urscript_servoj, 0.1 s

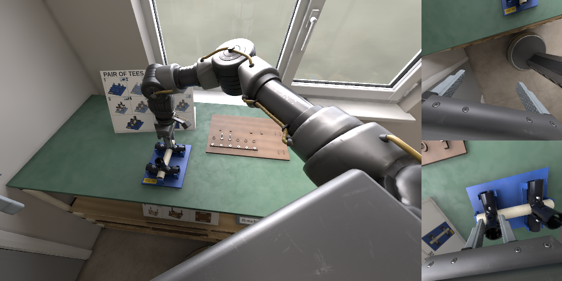R joints 92 4 -111 67 -69 10 96, 601 -70 98, 2 4 -100, -85 53 1, 32. L joints 137 42 -120 127 -73 28 -69, 421 291 333, 0 0 -100, -87 -50 0, 110. Torso joints 764. Base. Camera 120 -32 654, 57 -27 -77, -43 -90 0
servoj([1.6015, 0.0669, -1.9314, 1.1672, -1.2033, 0.1701, 1.6838]) # right
rq_move(181) # right
servoj([2.3832, 0.7342, -2.0888, 2.2183, -1.2668, 0.4970, -1.2124]) # left
rq_move(0) # left
set_torso([0.764])
set_base([0.000, 0.000, 0.0000])

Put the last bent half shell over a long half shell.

servoj([1.5992, 0.0649, -1.9319, 1.1658, -1.2028, 0.1690, 1.6846]) # right
rq_move(144) # right
set_base([0.000, 0.000, -0.0001])
